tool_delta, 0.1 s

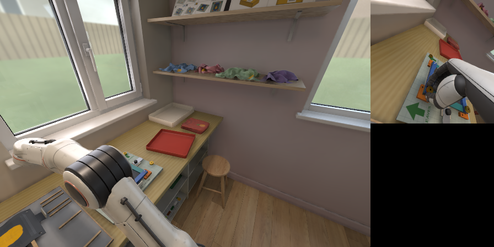R -474 587 510, 1 100 0, 57 -1 82, 16, tips 21 47 176, 34 85 177, 9 84 176, -14 59 82, -30 59 74. Base. Camera 1452, 0 49 87, 100 0 0

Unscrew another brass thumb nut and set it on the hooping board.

R500500499500501457485t501515495i499492497m500496498r499502498l500500499 B500500500
